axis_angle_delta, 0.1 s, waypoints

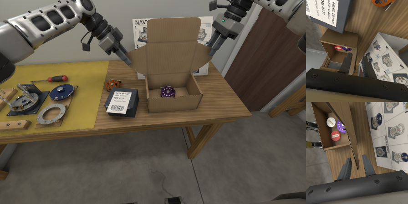R 598 -302 206, -1 31 -95, 100 1 -1, 30. L 598 49 185, 0 -55 -84, 100 0 0, 30. Base. Head -6 49. Camera 117 -8 458, 65 -7 -76, -10 -99 0

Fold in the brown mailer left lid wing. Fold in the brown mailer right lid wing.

right position: 0.0 0.0 0.0; rotation: -0.56 0.07 0.82 0.2; gripper: 0.0
left position: 0.0 0.0 0.1; rotation: -0.22 0.11 0.97 0.6; gripper: 0.0
base: 0.0 0.0 0.0
head: -0.1 -0.1
